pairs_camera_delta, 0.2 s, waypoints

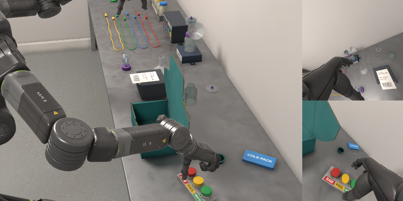R 146 218 1308, -1 82 57, 90 -24 36, 82, tips 14 -2 125, 24 95 126, 6 95 125, -10 40 66, -21 39 59. L -77 -365 1689, 0 83 56, -85 29 -43, 96, tips 15 12 123, 24 -105 124, 6 -106 125, -10 -40 66, -21 -39 60. Base. Camera 1009, 0 -82 -57

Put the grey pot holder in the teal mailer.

R: position x=-1 y=+14 z=+12 rotation rx=+0.0 ry=-0.2 rz=-0.6 grip=-1 thumb thumb_x=+0 thumb_y=+1 thumb_z=+0 index index_x=+0 index_y=+0 index_z=+0 middle middle_x=+0 middle_y=-1 middle_z=+1 ring ring_x=+0 ring_y=+0 ring_z=+0 little little_x=+0 little_y=+0 little_z=+1 | L: position x=+0 y=+0 z=+0 thumb thumb_x=+0 thumb_y=+0 thumb_z=+0 index index_x=+0 index_y=+0 index_z=+0 middle middle_x=+0 middle_y=+0 middle_z=+0 ring ring_x=+0 ring_y=+0 ring_z=+0 little little_x=+0 little_y=+0 little_z=+0 | base forward=+0 left=+0 turn_left=+0.0
